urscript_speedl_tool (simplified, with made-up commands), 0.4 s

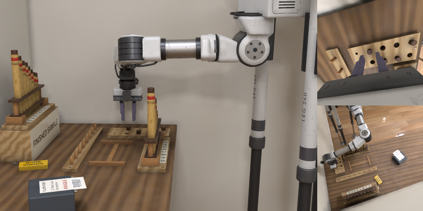R -123 492 1787, 0 100 0, 100 0 -6, 32. Base. Camera 1308, 0 24 97, 100 1 0

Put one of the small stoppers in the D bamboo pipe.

speedl(in_tool([0.003, -0.001, 0.011, 0.00, 0.00, 0.00]), a=5)
rq_move(181)
set_base([0.000, 0.000, 0.000])
